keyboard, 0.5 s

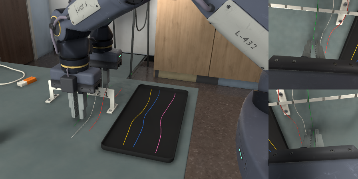R -89 343 731, 0 100 0, -96 0 28, 10. L -132 344 579, 0 100 0, 96 0 -28, 11. Base. Camera 1215, 1 43 90, 100 -2 0

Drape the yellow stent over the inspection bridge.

R> d2 r14 L> d3 r14 s1 x1
